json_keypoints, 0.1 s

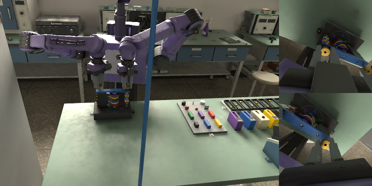R 330 -70 179, 0 0 -100, 84 -55 0, 23. L 301 72 169, 0 0 -100, 45 -89 0, 24. Base. Camera 1267 162 698, -86 -2 -51, -6 100 5
{"right": {"points": [329.6, -69.4, 299.4, 311.7, -57.7, 179.4, 347.9, -81.5, 179.5]}, "left": {"points": [301.2, 71.3, 288.7, 311.4, 51.9, 168.6, 291.5, 91.2, 168.7]}, "base": [0.0, 0.0, 0.000]}

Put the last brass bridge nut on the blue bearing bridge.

{"right": {"points": [330.5, -70.1, 291.3, 322.2, -64.6, 171.3, 339.2, -75.8, 171.4]}, "left": {"points": [301.4, 71.4, 287.4, 306.0, 62.4, 167.4, 297.0, 80.3, 167.4]}, "base": [0.1, 0.0, 0.000]}
